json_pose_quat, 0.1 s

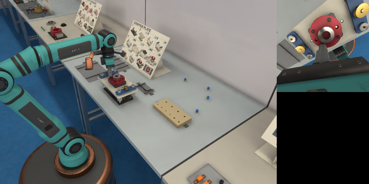R 369 97 991, 1 0 -100, -12 -99 0, 0. Base. Camera 110 -1021 1700, 29 75 -59, 93 -37 -1
{"arm": {"position": [0.369, 0.097, 0.991], "rotation": [0.002, -0.998, 0.061, -0.002], "gripper": 0.000}, "base": [0.000, 0.000, 0.000]}

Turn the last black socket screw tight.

{"arm": {"position": [0.369, 0.098, 0.984], "rotation": [0.000, -1.000, 0.020, -0.001]}}
